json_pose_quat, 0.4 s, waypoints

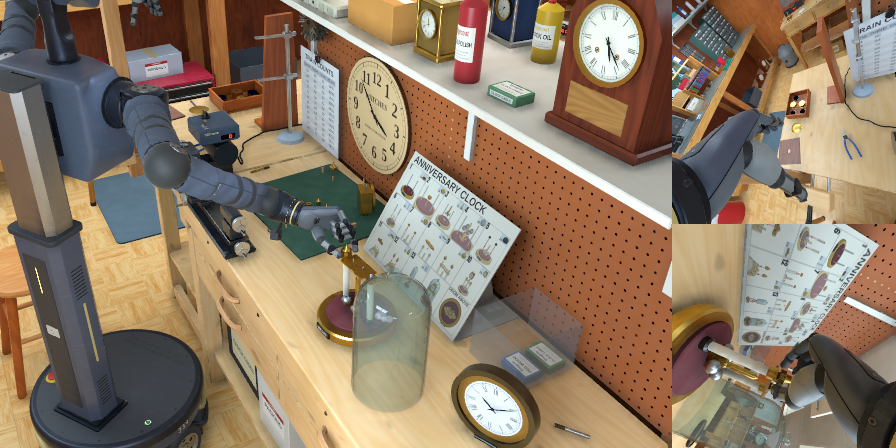R 89 -761 170, -48 -83 -29, 87 -50 0, 16, tips 15 25 124, 15 69 125, 6 43 74, -10 40 66, -21 39 59. L 541 175 456, 0 0 -100, -100 0 0, 96, tips 15 12 123, 21 -106 124, 4 -106 125, -13 -107 122, -28 -104 102. Base. Camera -1114 -1381 1111, 74 40 -54, 48 -88 0
{"right": {"position": [0.089, -0.761, 0.170], "rotation": [0.299, 0.696, 0.401, -0.515], "gripper": 0.016, "thumb": [0.015, 0.025, 0.124], "index": [0.015, 0.069, 0.125], "middle": [0.006, 0.043, 0.074], "ring": [-0.010, 0.040, 0.066], "little": [-0.021, 0.039, 0.059]}, "left": {"position": [0.541, 0.175, 0.456], "rotation": [0.000, 0.707, -0.707, 0.000], "gripper": 0.096, "thumb": [0.015, 0.012, 0.123], "index": [0.021, -0.106, 0.124], "middle": [0.004, -0.106, 0.125], "ring": [-0.013, -0.107, 0.122], "little": [-0.028, -0.104, 0.102]}, "base": [0.000, 0.000, 0.000]}

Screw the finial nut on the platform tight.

{"right": {"position": [0.088, -0.760, 0.172], "rotation": [0.298, 0.697, 0.401, -0.515]}, "left": {"position": [0.541, 0.176, 0.456]}}
